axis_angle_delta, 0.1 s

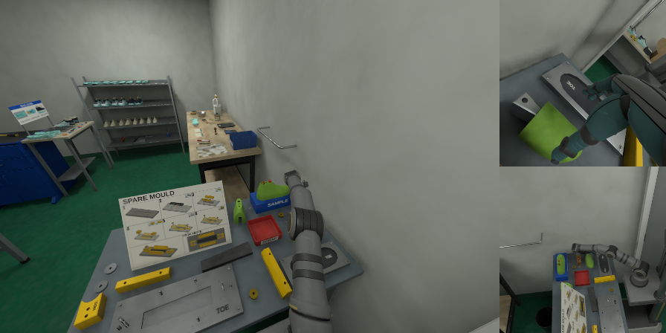R 450 -297 108, 1 -12 -99, -99 -11 0, 81, tips 13 -10 103, 18 89 104, 3 90 105. Base. Camera 25 129 722, 81 -27 -51, -32 -95 0

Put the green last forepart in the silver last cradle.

position: -0.1 -0.2 -1.2; rotation: 0.17 -0.35 0.92 0.1
base: 0.0 0.0 0.0
